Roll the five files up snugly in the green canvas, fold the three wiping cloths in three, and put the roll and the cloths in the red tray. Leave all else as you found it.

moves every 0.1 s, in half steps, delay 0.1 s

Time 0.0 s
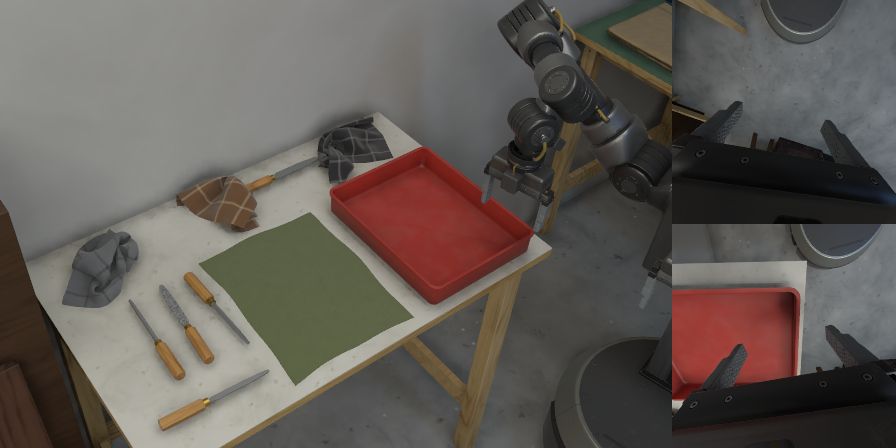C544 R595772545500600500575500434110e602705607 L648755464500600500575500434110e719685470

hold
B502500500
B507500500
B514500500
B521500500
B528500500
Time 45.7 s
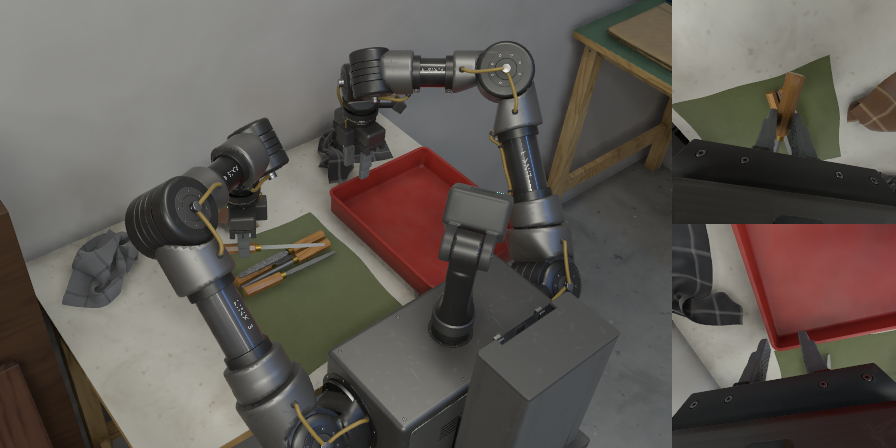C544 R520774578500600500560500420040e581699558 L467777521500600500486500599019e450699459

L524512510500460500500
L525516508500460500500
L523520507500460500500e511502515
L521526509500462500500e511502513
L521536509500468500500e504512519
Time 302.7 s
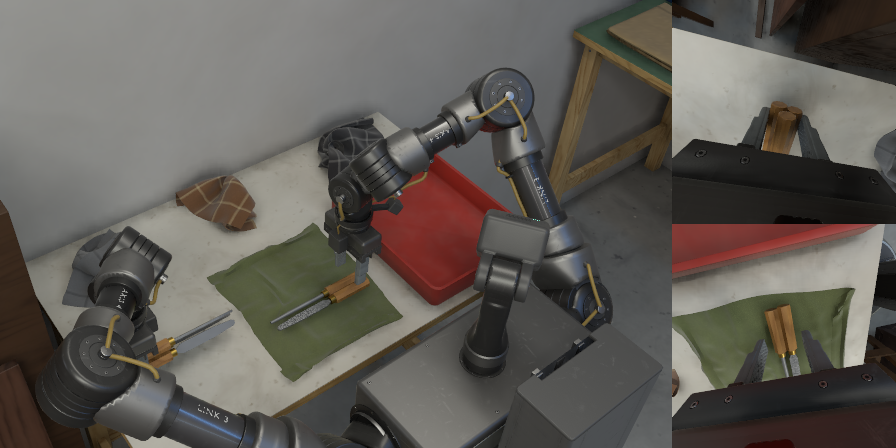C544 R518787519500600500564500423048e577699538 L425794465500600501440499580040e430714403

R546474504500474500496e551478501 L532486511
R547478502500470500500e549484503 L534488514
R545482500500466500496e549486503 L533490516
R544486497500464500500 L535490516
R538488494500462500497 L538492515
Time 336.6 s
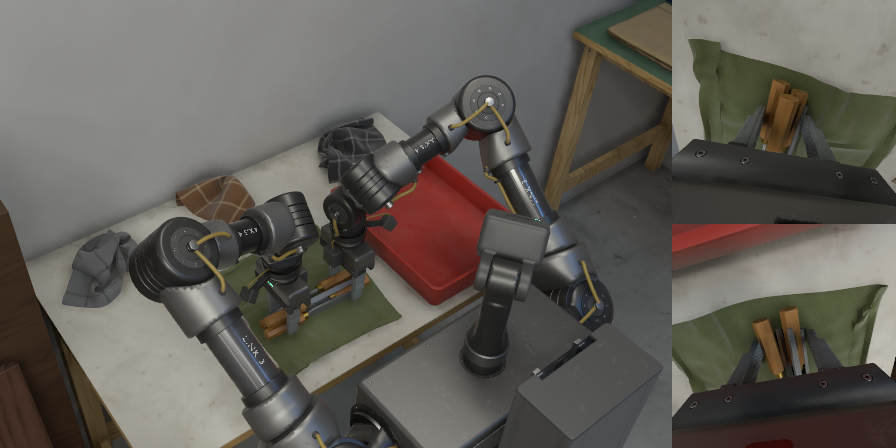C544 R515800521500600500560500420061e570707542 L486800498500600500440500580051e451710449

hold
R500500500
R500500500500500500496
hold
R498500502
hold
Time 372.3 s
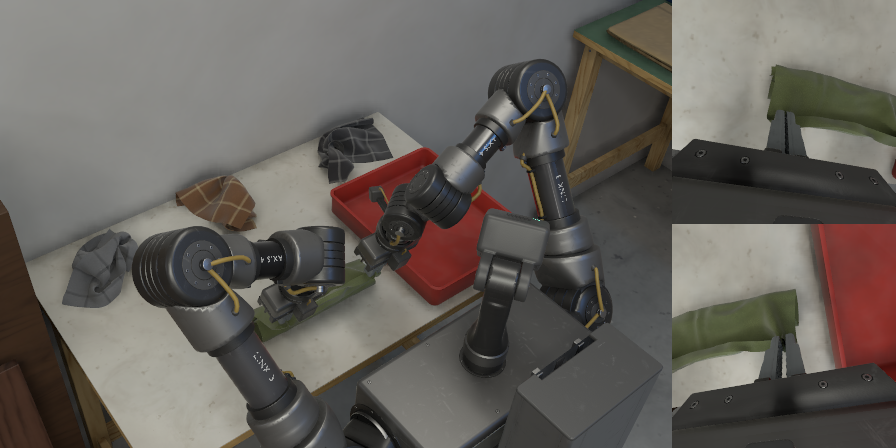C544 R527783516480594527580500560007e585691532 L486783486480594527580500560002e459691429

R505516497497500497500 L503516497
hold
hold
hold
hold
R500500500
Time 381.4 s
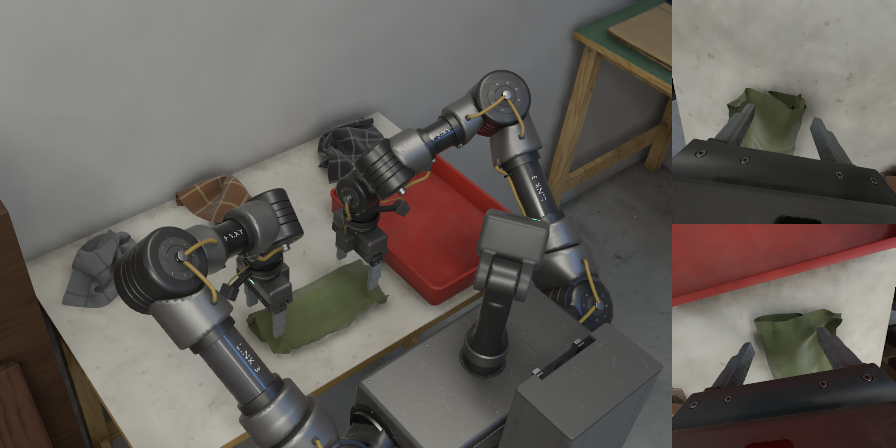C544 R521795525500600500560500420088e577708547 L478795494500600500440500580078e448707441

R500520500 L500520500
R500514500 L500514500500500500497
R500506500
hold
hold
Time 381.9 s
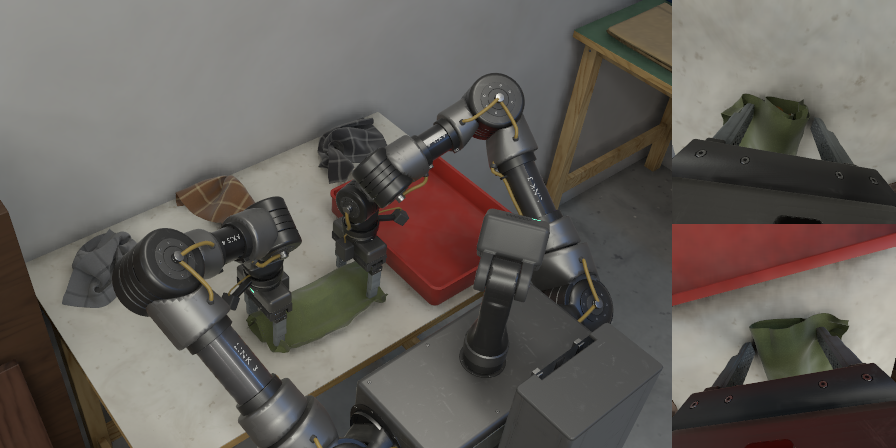C544 R521800525500600500560500420088e576711548 L478800494500600500440500580080e446710443

hold
hold
R500500502500500500497 L500500500500500500497
hold
R500500502 L500500500500500500497
R498500502500500500497
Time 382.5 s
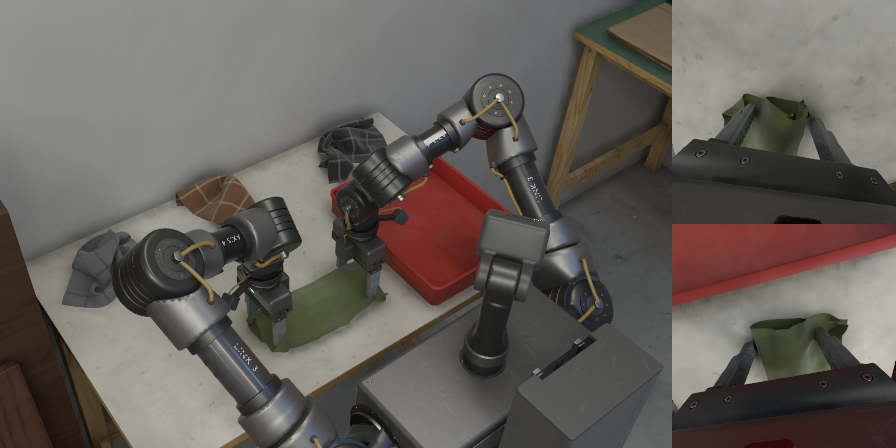C544 R520800525500600500560500420085e576711548 L478800494500600500440500580074e446710443

R498500502 L500500500500500500497
R498500502500500500497
R499500504 L500500500500500500497
R499500504500500500497
L502500500500500500497
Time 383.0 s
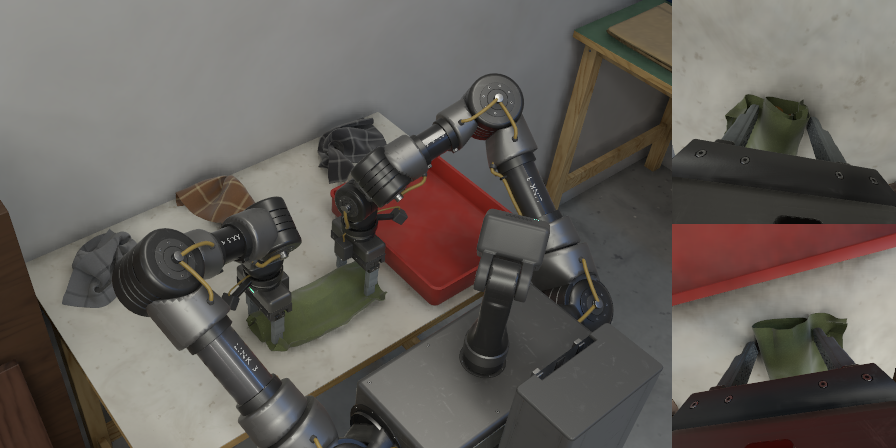C544 R520800526500600500560500420076e575711548 L478800494500600500440500580068e446710443

R498500502500500500497
L500500498500500500497
R500500500500500500497
L500500500502500500497
R500498500500500500497
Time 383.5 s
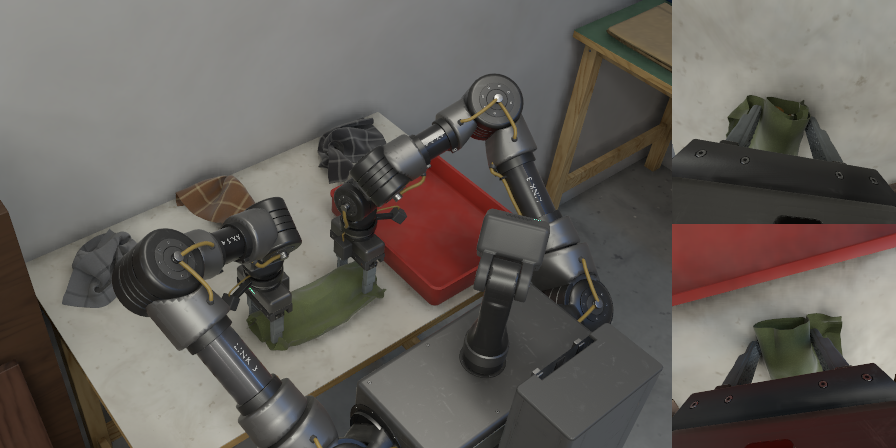C544 R520800526500600500560500420070e575711548 L478800494500600500440500580059e446710443

L500498500500500500497
R500500500500500500497
L500500500500500500497
R500500500500500500497
L500500500500500500497
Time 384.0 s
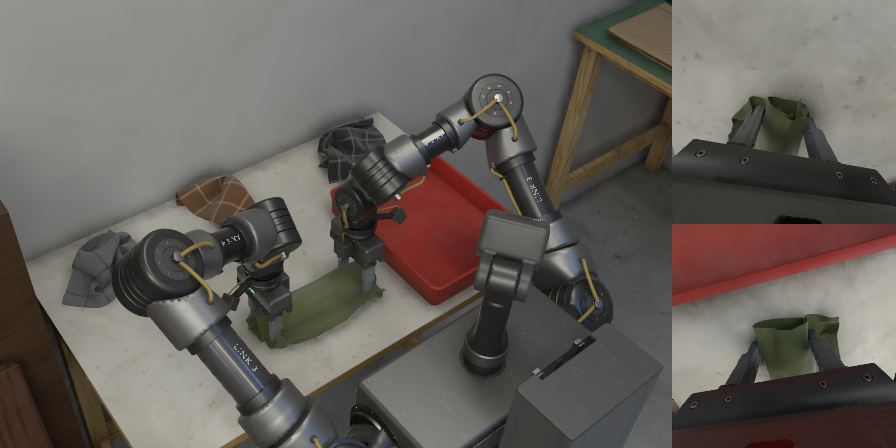C544 R520800526500600500560500420064e575711548 L478800494500600501440499580053e446710443

R500500500500500500497
L500500500500500500497
R500500500500500500497
hold
R500500500500500500497
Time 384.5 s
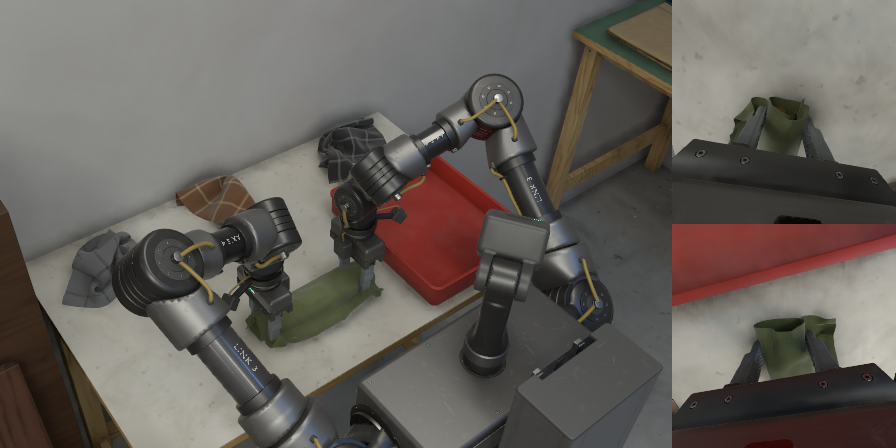C544 R520800526500600500560500420054e575711548 L478800494500600501440499580048e446710443

hold
hold
L500500500500500500497
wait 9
R500498500 L500498500
R500496498 L500496500
R500492498 L500494500
R500490500 L500492500
R500490500 L502488500
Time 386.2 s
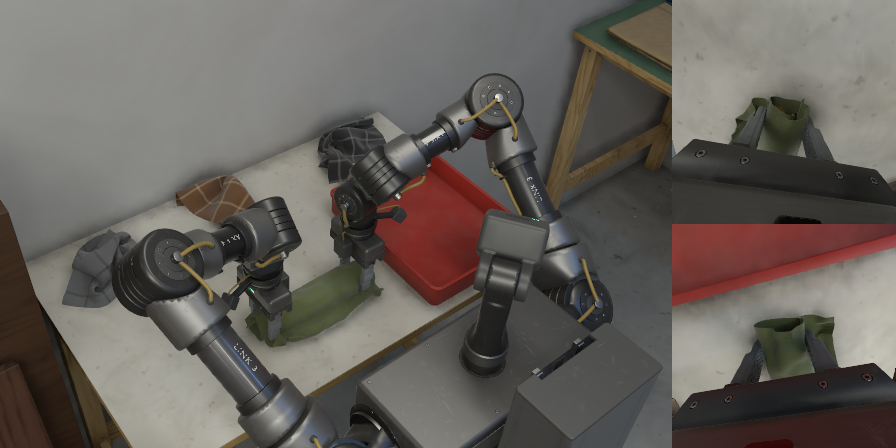C544 R520799526500600500560500420055e575711548 L478800494500600500440500580048e446710443

R500490498 L502488500
R500488498 L500488500
R500488500 L500488500
R500488500 L500490500
R500490500 L500492500
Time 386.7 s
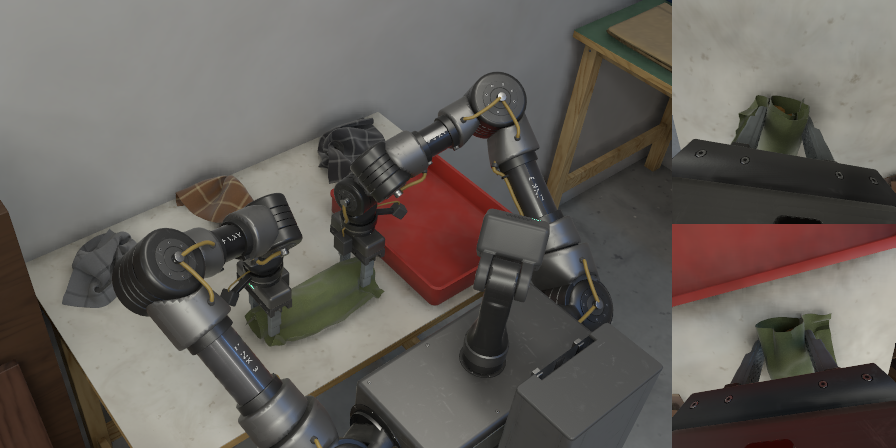C544 R520797526500600500560500420054e576710547 L478797494500600500440500580048e447708442

L500494500
hold
hold
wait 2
R500494498502500502500 L500492500502498500500
R500490498503500503500 L500488500503498503500e506486491
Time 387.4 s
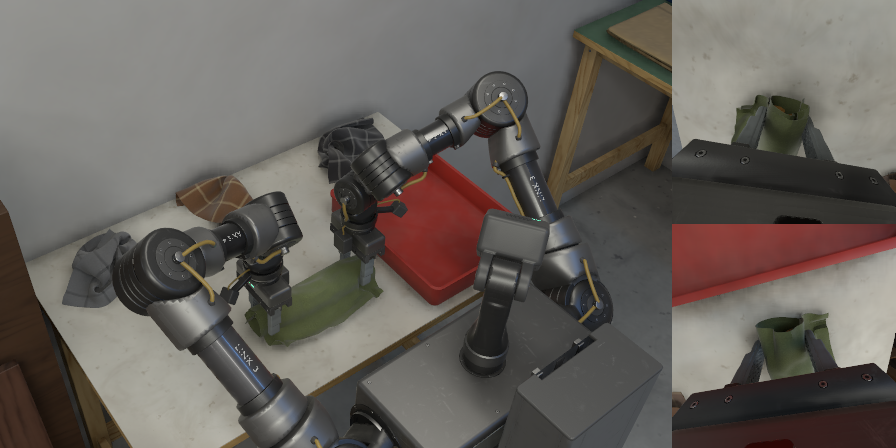C544 R520796526500600500560500420055e576709547 L478796494500600500440500580048e447708442

R500482500505500505500 L500482500507500506500
R500480500509498506500 L502480500509500506500
R500476502511498507500 L500476502511500507500
R498474502510500508500 L498474502511498507500
R498474502510500508500 L498474502510498508500
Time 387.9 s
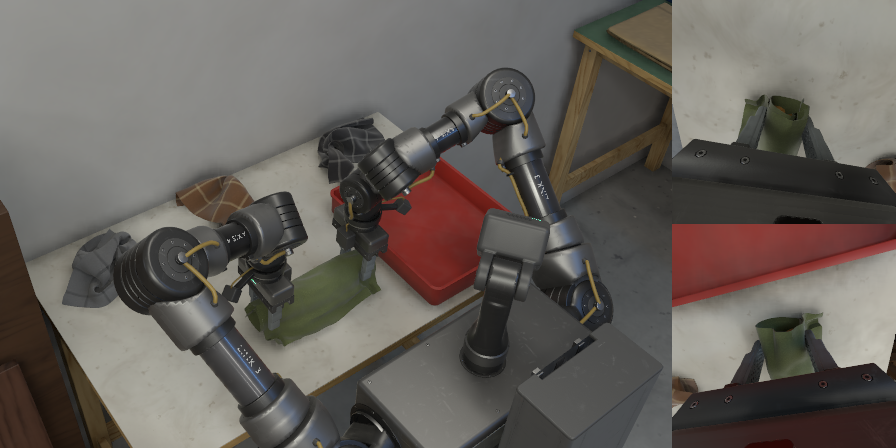C544 R519792526495600507560508421055e578706545 L477792494495600507440491580048e449704439

R500476502510500508500 L499474504512500509500
R500476502512500509500 L499476504512500509500
R497476503512500509500 L497476503512500509500
R498478502510500508500 L497478503512500509500
R498482502510500508500 L500480502510500508500
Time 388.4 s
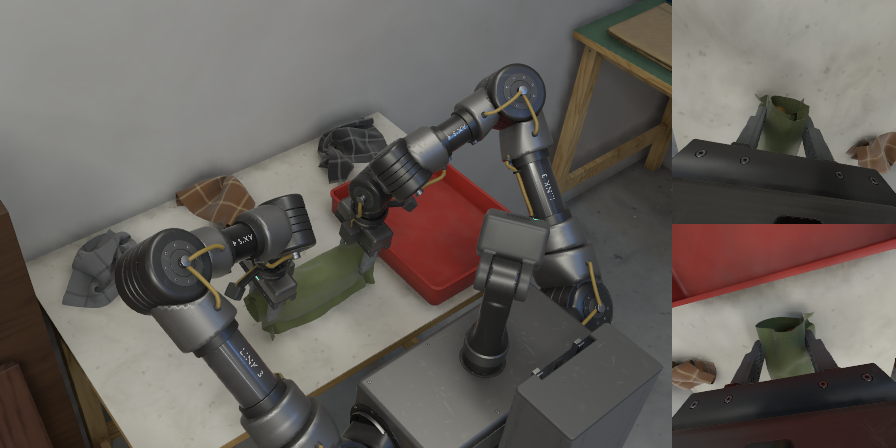C544 R519786527487598517559521422054e581701542 L477786495487598517441479578047e450700435

R500486502509500506500e507484485 L500484502509498506500
R498488502e505486487 L500490502505498503500
R498494500502500502500 L500494502
R500498500
hold
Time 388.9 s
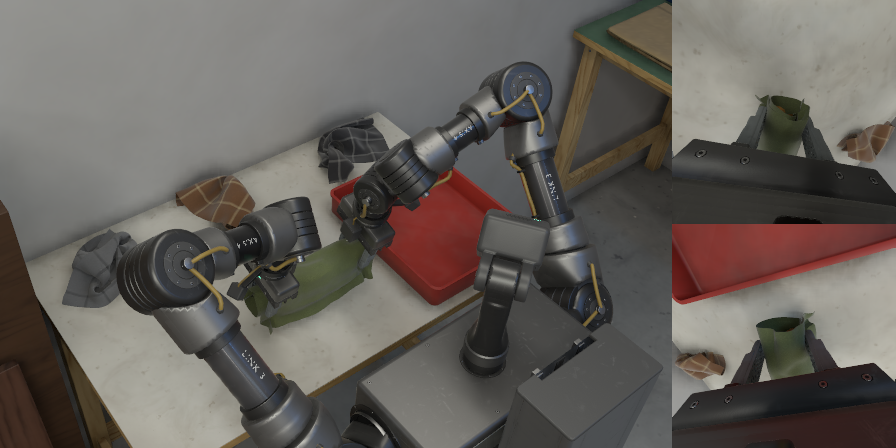C544 R518783528483596522558527423054e583698540 L476783495484596522442472577048e452698433

hold
hold
hold
hold
hold
hold
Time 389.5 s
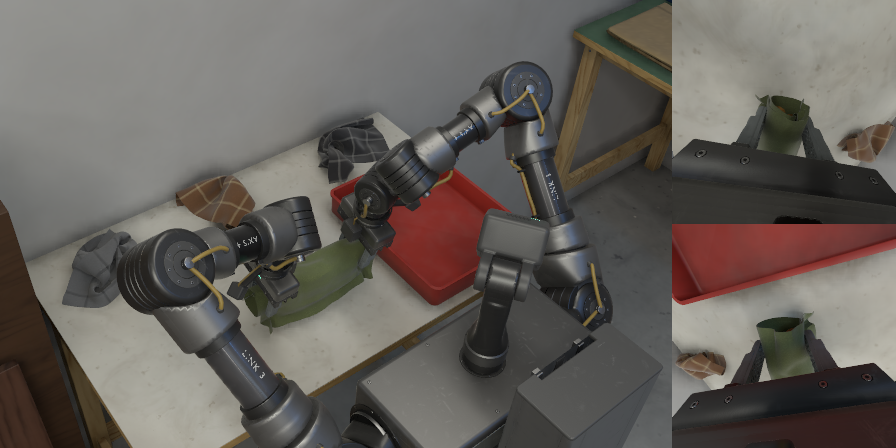C544 R518783528483596522558527423054e583698540 L477783495484596522442473577048e452698433

R500498500500500500497 L500498498502500500497
R500500500
hold
hold
R500500500500500500497
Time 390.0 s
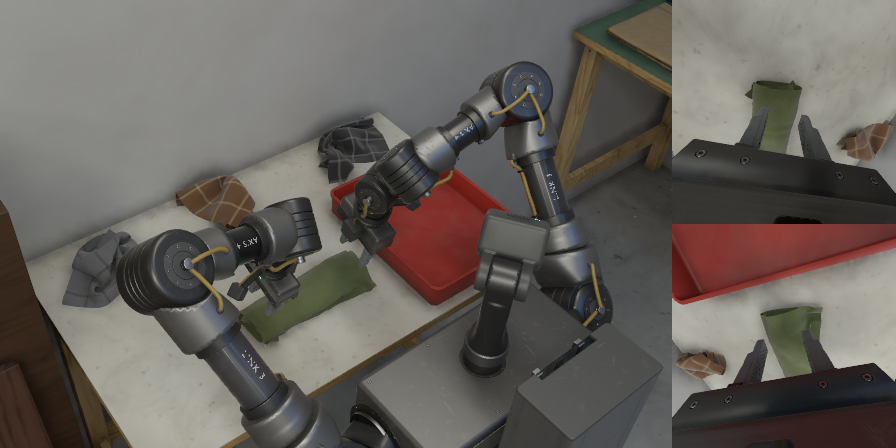C544 R518783528483596522558527423050e583698540 L477783495484596523442472576043e452698432

hold
hold
R502500498500494498500 L500502498496506501500
R505500497499488496500 L501502496494512501503
R508500494496480491500 L501502494490520500500
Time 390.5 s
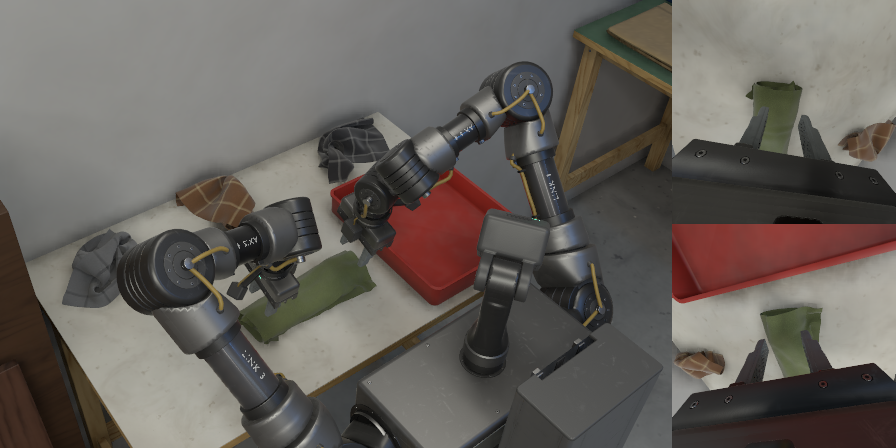C544 R519783527483596521560527425047e583698540 L477783495484596522444473578043e452698433

R508502492494472488496 L502500490488528497500e497500493
R508502490495466487500 L501502488486534499494
R510504490497464487495 L501502486486536499500
R510504490497464487500 L503502486488536499500
R510504492494464488500 L505504487488536499500
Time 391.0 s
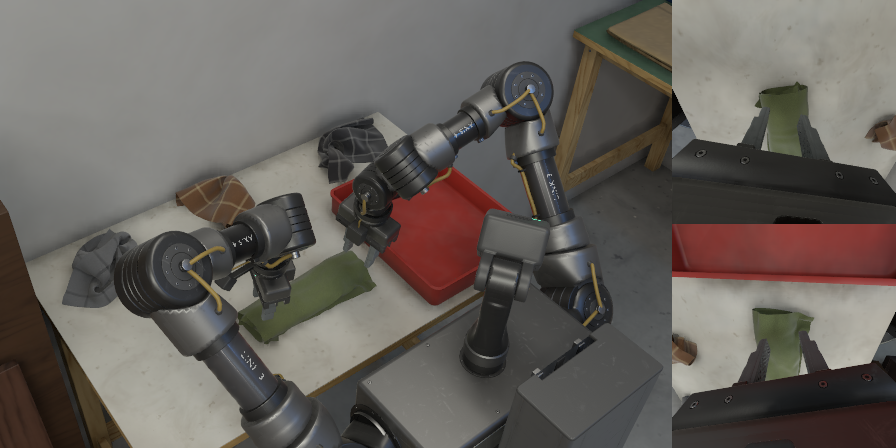C544 R521784525489598514580517442042e583699541 L477784492490598515467483593040e451698432

R508504490494464488500 L505504489488536499500
R508504490496462491500 L506504491490538500497
R508504492497462493500e501496496 L506504491492538500507
R508504492499462494496 L507504489494538501500
R508504492499462494500 L507504489494538499500e501498496
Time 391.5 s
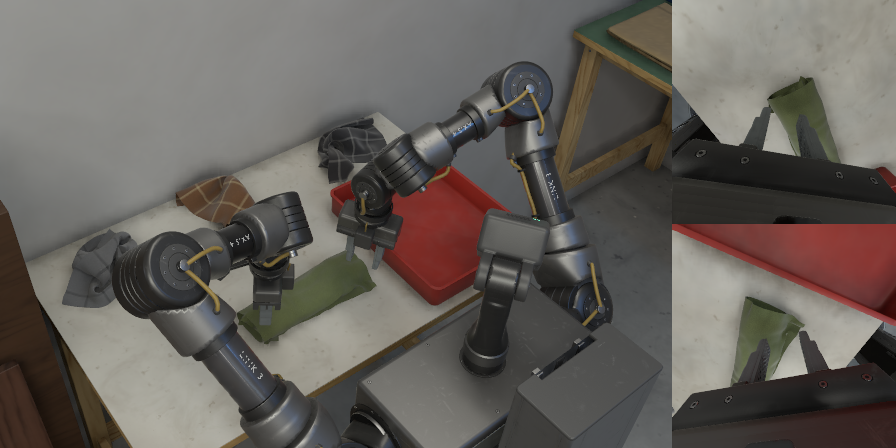C544 R523785523494599508595508471042e584699541 L478785490493599509499491600037e450699432

R506506491499460496495 L506506491494538499500e501498496
R506506493497462495500 L506506491494538499500
R506506493497462495500 L508506492496538501503
R506508491499462496500 L508508494496540501500
R506508491499462496500 L508508494496540499494
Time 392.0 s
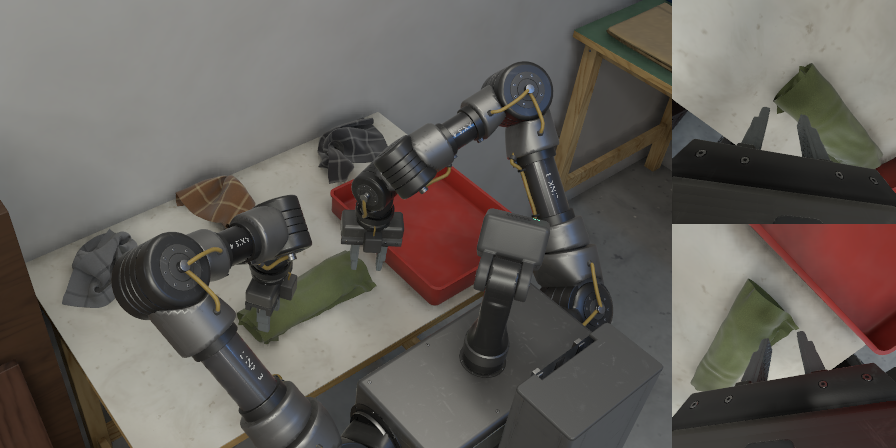C544 R525787521496600505600504505037e584699542 L480786487496600506532496595040e450699432

R504508493499462496500 L508508494496538499500
R504508493497462495497 L508508492496538499495
R504510493497462497507 L508508494494538499500
R503508495497462497500 L508508494494538499500e503500503
R503508495498464498500 L508510494496536499500e503498503
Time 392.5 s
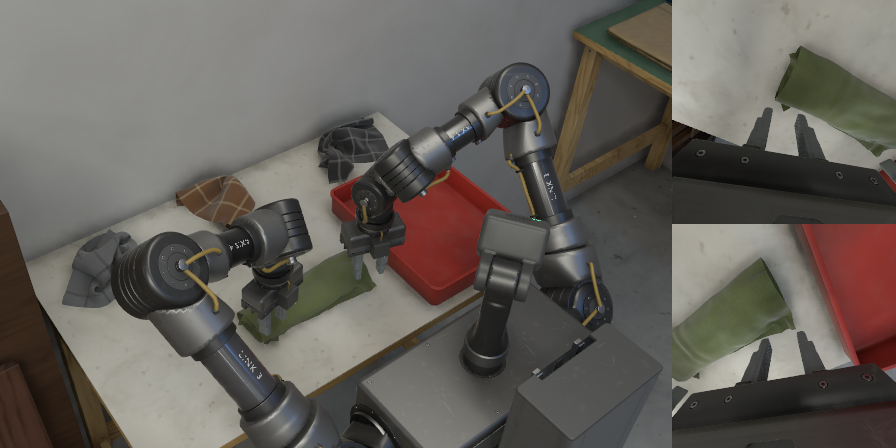C544 R526789519498600502592501538033e583700542 L482789486498600502563499578033e450700433

R503508495498468498500 L508508494498532500500
R501506494498474498500e498498498 L505508495498526498500
R500506498498480500500 L502506498498520498500
R500502500498488500500
R500500500500496500503 L502500500500504500500
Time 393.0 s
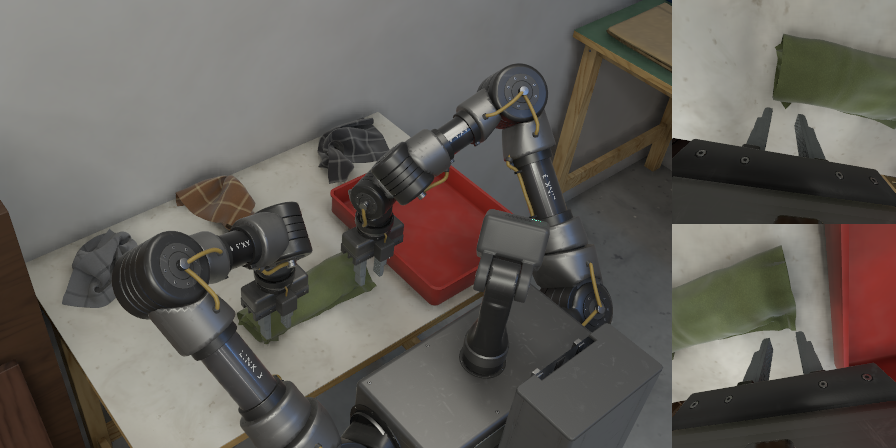C544 R526791518500600500580500559034e582701542 L483791485500600501579499561033e450700434

hold
R500500498500500500500 L500500498
hold
R500500500500500500496
hold
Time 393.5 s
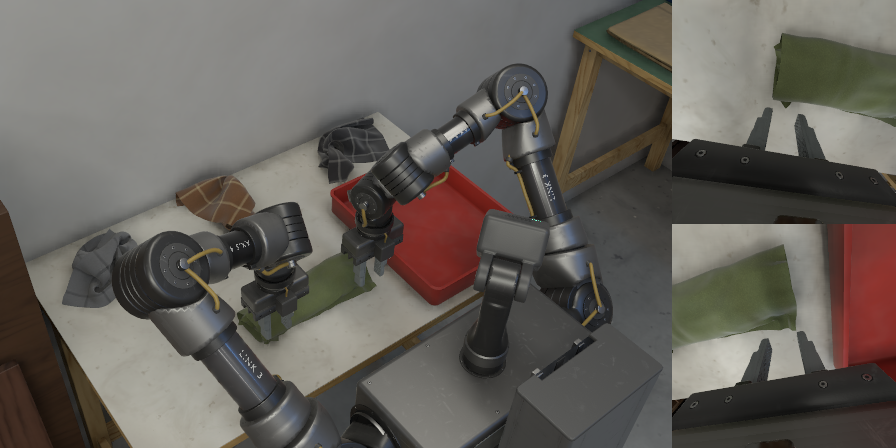C544 R526791518500600500580500560037e582701542 L483791485500600501580500560033e450700434

hold
R500504502 L500504500500500500503
R502512502 L502510502
R502520502 L502520502500500500495
R501524504 L502524502
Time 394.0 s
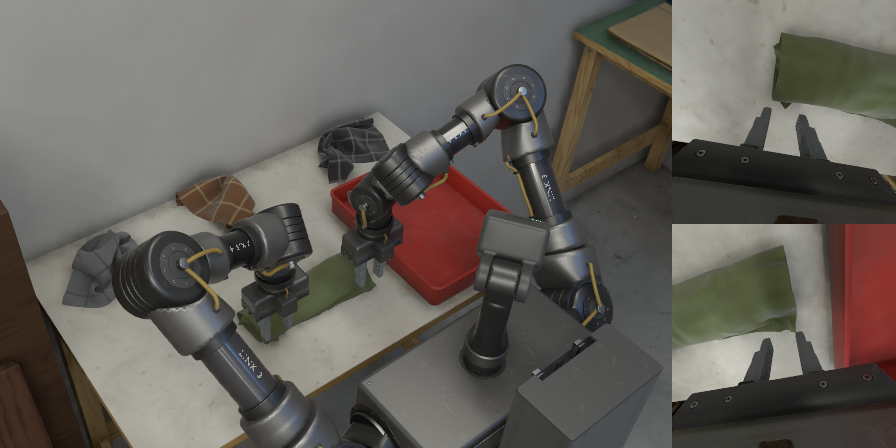C544 R526792518500600500580500560033e582702543 L484792485500600501580500560036e450701434

R499528504500500500503 L502528500
R500530502 L502528500
R500528500500500500495 L500528500
R500526500 L500526500
R500520500 L500518500
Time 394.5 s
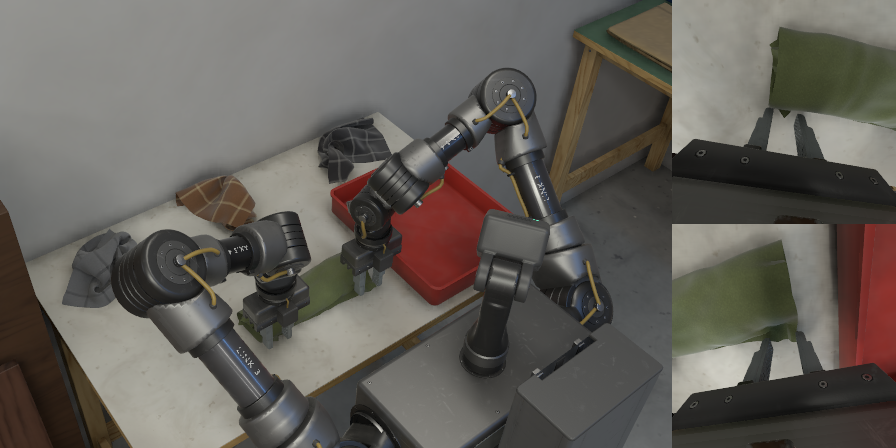C544 R526799519500600500580500560030e579706545 L484799485500600501580500560031e448705438

R500514500 L500512500
L500506500
hold
hold
R500506498500500500493 L500502500500500500495
hold
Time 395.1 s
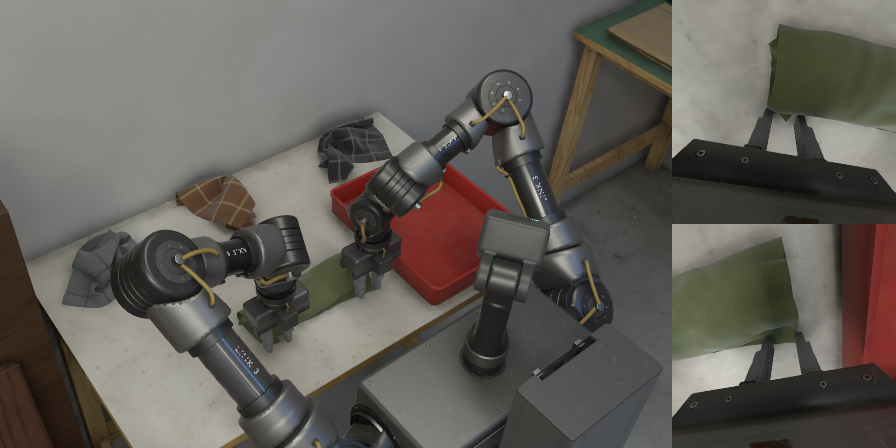C544 R526801519500600500580500560030e578707546 L484801485500600501580500560030e447706439

hold
R500504500498500500490
hold
R500506500500500500509
hold
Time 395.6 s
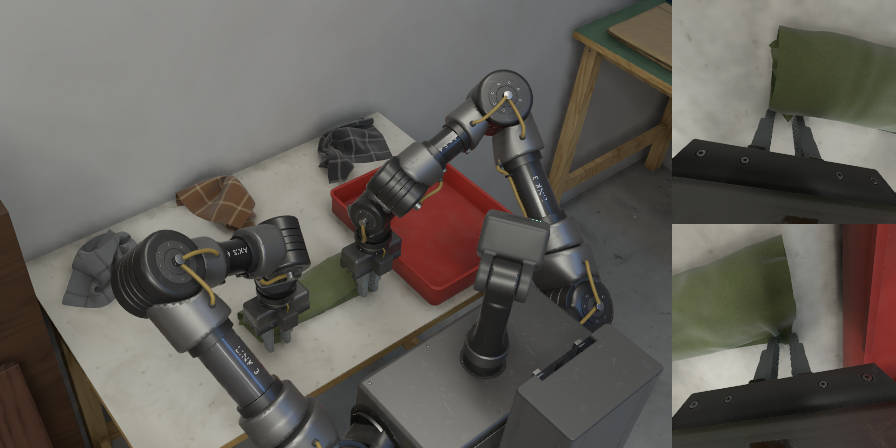C544 R526801519500600500580500560016e578707546 L484801485500600501580500560026e447706439

hold
hold
hold
R500504502498500498495 L500502502498500500495
hold
R500506500500500500500
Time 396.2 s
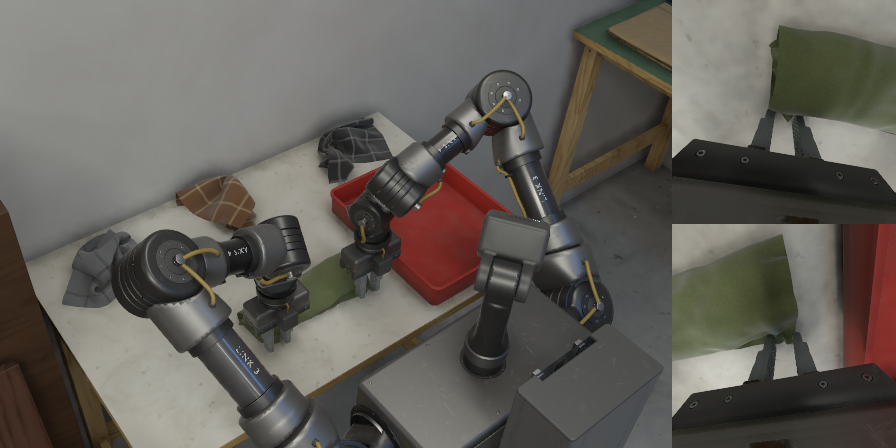C544 R526801519500600500580500560024e578707546 L484801485500600500580500560026e447706440

hold
R500504500500500500494 L502502500500500500493
R498504500
hold
hold
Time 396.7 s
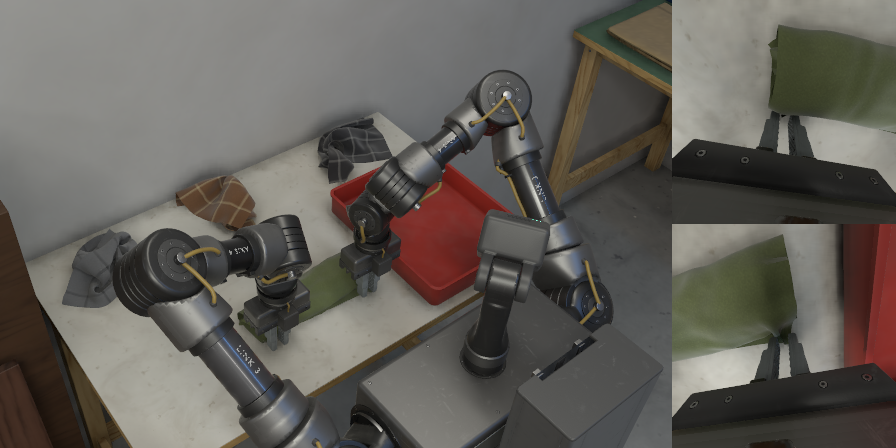C544 R526801519500600500580500560014e577707546 L484801485499600500580500560014e448706440

R500506500500498500496 L500502502500500498496
hold
R500504500
hold
R498506498500500500497 L500502502500500500497
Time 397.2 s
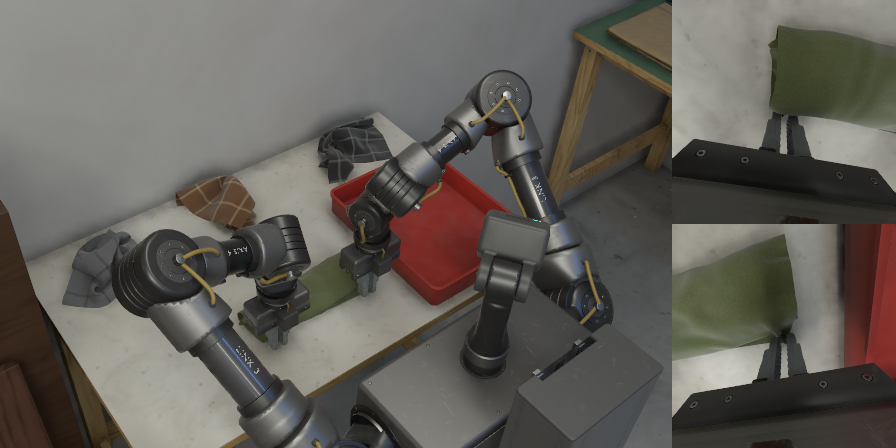C544 R526801518500600500580500560010e577707546 L484801485500600500580500560010e447706440

Re495496495
L500502500500500500504
hold
hold
R500504500498500498495 L498502502500500500495
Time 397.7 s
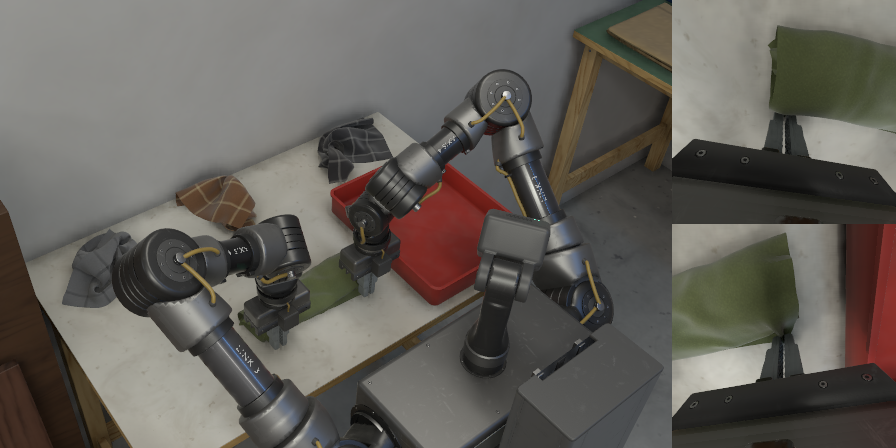C544 R525801518499600501580500560005e577706545 L484801485500600500580500560006e447706440

hold
R498506500
L500502500
hold
hold
hold
